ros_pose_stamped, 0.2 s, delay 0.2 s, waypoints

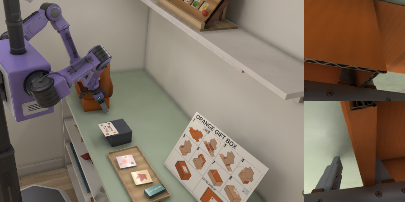R 486 21 822, 37 -14 -92, 27 96 -4, 50. L 530 256 820, 43 -12 -89, 26 96 0, 7. Base. Camera -310 -1351 1874, 54 65 -53, 80 -59 9
right_pose: {position: {x: 0.4855, y: 0.0210, z: 0.8221}, orientation: {x: 0.128, y: 0.971, z: -0.048, w: 0.196}}
right_gripper: {position: 0.0504}
left_pose: {position: {x: 0.5304, y: 0.2559, z: 0.8198}, orientation: {x: 0.129, y: 0.964, z: -0.032, w: 0.228}}
left_gripper: {position: 0.0067}
base: {forward: 0.0000, left: 0.0000, turn_left: 0.000}

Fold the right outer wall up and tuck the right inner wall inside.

right_pose: {position: {x: 0.4907, y: -0.0086, z: 0.8215}, orientation: {x: 0.124, y: 0.970, z: -0.061, w: 0.201}}
right_gripper: {position: 0.0485}
left_pose: {position: {x: 0.5283, y: 0.2263, z: 0.8197}, orientation: {x: 0.132, y: 0.963, z: -0.032, w: 0.231}}
left_gripper: {position: 0.0000}
